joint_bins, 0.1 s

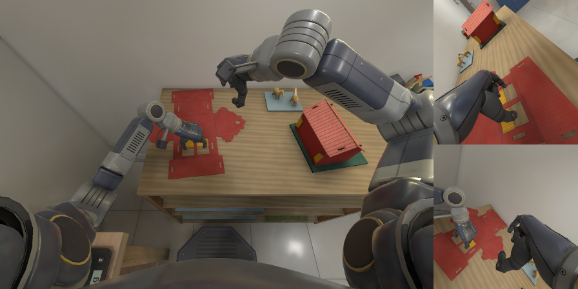R joints 33 84 -65 113 62 -83 48, 467 -32 1182, 10 11 -99, 89 44 14, 31, tips 16 15 109, 16 79 110, 6 43 75, -10 40 66, -22 39 60. L joints 38 37 -61 82 64 -81 -60, 471 92 897, 0 0 -100, -11 99 1, 42, tips 15 -8 125, 15 -86 126, 6 -43 74, -10 -40 65, -21 -39 59. Torso joints 661. Base. Head 0 58. Camera 103 1 1508, 53 0 -85, 0 -100 0

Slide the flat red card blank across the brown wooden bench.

150 114 126 139 137 138 102 66 129 133 127 129 122 126 128 128 126 128 128 126 129 128 126 128 128 128 128 128 128 127 116 128 136 127 128 118 127 128 128 129 128 128 128 128 128 129 129 128 128 128 128 128
